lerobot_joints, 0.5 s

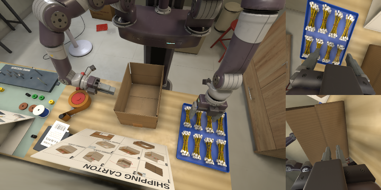R joints 31 68 13 86 -125 -78 103, 404 -184 97, -2 94 -33, -2 -33 -94, 20. L joints 10 35 15 108 0 10 -8, 470 260 125, 20 4 -98, 4 -100 -3, 88. Torso joints 734. Base. Camera 710 46 680, -47 -11 -88, -20 98 -1
{"right_j1.pos": 30.6, "right_j2.pos": 67.7, "right_j3.pos": 13.1, "right_j4.pos": 86.3, "right_j5.pos": -124.9, "right_j6.pos": -77.8, "right_j7.pos": 102.8, "right_grip.pos": 21, "left_j1.pos": 10.0, "left_j2.pos": 35.1, "left_j3.pos": 14.9, "left_j4.pos": 108.0, "left_j5.pos": 0.5, "left_j6.pos": 10.1, "left_j7.pos": -8.4, "left_grip.pos": 93, "t1.pos": 733.6, "forward.pos": 0.0, "left.pos": 0.0, "turn_left.pos": 0.0}

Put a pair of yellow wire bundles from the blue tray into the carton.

{"right_j1.pos": 30.6, "right_j2.pos": 67.7, "right_j3.pos": 13.1, "right_j4.pos": 86.3, "right_j5.pos": -124.9, "right_j6.pos": -77.8, "right_j7.pos": 102.8, "right_grip.pos": 21, "left_j1.pos": 10.0, "left_j2.pos": 35.8, "left_j3.pos": 14.1, "left_j4.pos": 107.6, "left_j5.pos": 2.0, "left_j6.pos": 19.2, "left_j7.pos": -14.7, "left_grip.pos": 93, "t1.pos": 733.6, "forward.pos": 0.1, "left.pos": -0.1, "turn_left.pos": 0.0}
